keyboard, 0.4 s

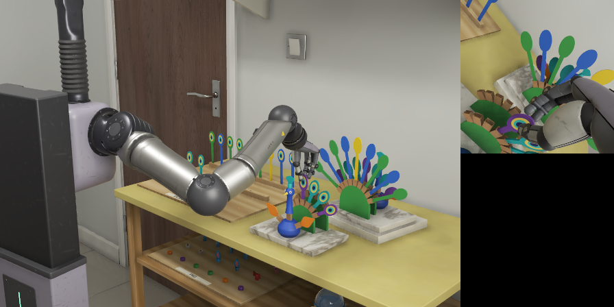R 191 490 1521, 4 100 5, 71 -6 70, 11, tips 13 27 104, 19 51 105, 5 51 105, -8 35 48. Base. Camera 660, 0 27 96, 100 1 0

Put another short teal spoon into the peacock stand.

> a21 r18 w35 z3 ring 0 0 5
